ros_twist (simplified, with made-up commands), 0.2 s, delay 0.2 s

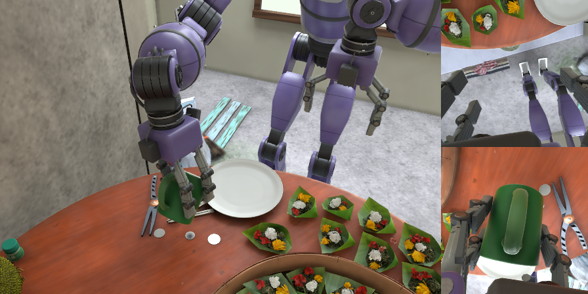R 757 -94 865, 7 18 -98, -27 -95 -19, 76. L 468 141 941, 0 0 -100, 0 -100 0, 128. Camera 1179 188 1403, -70 -33 -64, -43 90 1

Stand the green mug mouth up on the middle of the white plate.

right_twist: {linear: {x: -0.143, y: 0.063, z: -0.008}, angular: {x: 0.19, y: 0.62, z: -0.28}}
right_gripper: {position: 0.062}
left_twist: {linear: {x: 0.000, y: 0.000, z: 0.000}, angular: {x: 0.00, y: 0.00, z: 0.00}}
left_gripper: {position: 0.128}
